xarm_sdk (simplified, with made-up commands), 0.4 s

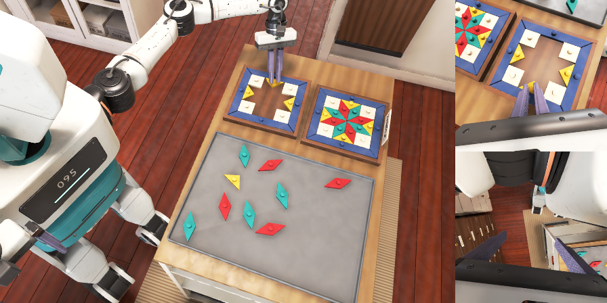R 213 -181 226, 0 0 -100, 0 100 0, 128. L 279 711 39, 27 -26 -93, -69 -73 1, 14. Base. Camera 599 -67 936, -28 42 -86, 83 56 1
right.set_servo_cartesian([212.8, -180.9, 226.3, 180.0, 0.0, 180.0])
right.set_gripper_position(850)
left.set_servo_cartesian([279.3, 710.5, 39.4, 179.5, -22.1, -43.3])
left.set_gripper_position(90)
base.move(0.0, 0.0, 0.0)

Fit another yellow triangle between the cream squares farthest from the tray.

right.set_servo_cartesian([212.8, -181.1, 226.2, 180.0, 0.0, 180.0])
left.set_servo_cartesian([279.2, 710.6, 39.3, 179.5, -22.0, -43.2])
left.set_gripper_position(190)
